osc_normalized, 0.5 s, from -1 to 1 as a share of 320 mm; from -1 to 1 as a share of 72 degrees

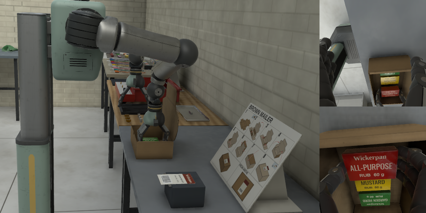R 357 92 853, 0 0 -100, -100 0 0, 80, tips 0 -52 145, 23 46 146, 0 46 146, -23 46 146. L 305 391 953, 0 -9 -100, 98 -18 1, 126, tips 0 76 145, 23 -74 147, 0 -74 147, -23 -74 147. Base. Camera 99 -1480 1415, 17 96 -24, 99 -16 5

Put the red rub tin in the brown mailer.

[-0.003, 0.003, -0.081, 0.000, 0.000, 0.000, -0.03, 0.000, -0.038, 0.003, 0.000, 0.022, 0.002, 0.000, 0.019, 0.002, 0.000, 0.022, 0.002, 0.000, 0.002, -0.001, 0.000, 0.000, 0.000, -1.00, 0.000, 0.000, 0.000, 0.000, 0.000, 0.000, 0.000, 0.000, 0.000, 0.000, 0.000, 0.000, 0.000, 0.000, 0.000]
